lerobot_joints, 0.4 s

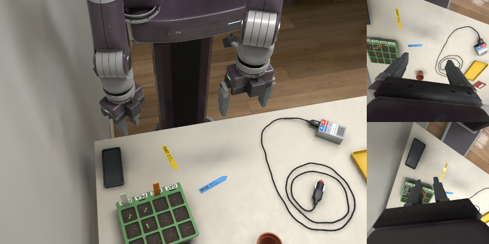R joints 19 16 36 110 -1 19 -53, 345 -289 221, -3 1 -100, -56 83 2, 30. L joints -29 28 17 97 0 38 29, 414 -9 284, 0 0 -100, 0 100 0, 94. Torso joints 846. Camera 866 -292 889, -58 17 -80, 29 96 0
{"right_j1.pos": 19.0, "right_j2.pos": 15.9, "right_j3.pos": 36.3, "right_j4.pos": 110.1, "right_j5.pos": -0.7, "right_j6.pos": 19.2, "right_j7.pos": -52.8, "right_grip.pos": 32, "left_j1.pos": -29.2, "left_j2.pos": 27.5, "left_j3.pos": 17.0, "left_j4.pos": 97.3, "left_j5.pos": -0.1, "left_j6.pos": 38.2, "left_j7.pos": 29.2, "left_grip.pos": 100, "t1.pos": 846.2}

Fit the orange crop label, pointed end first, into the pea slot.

{"right_j1.pos": 13.1, "right_j2.pos": 26.9, "right_j3.pos": 32.1, "right_j4.pos": 96.7, "right_j5.pos": 0.1, "right_j6.pos": 25.6, "right_j7.pos": -84.1, "right_grip.pos": 32, "left_j1.pos": -29.2, "left_j2.pos": 27.4, "left_j3.pos": 17.0, "left_j4.pos": 97.4, "left_j5.pos": -0.1, "left_j6.pos": 38.2, "left_j7.pos": 29.2, "left_grip.pos": 100, "t1.pos": 846.2}
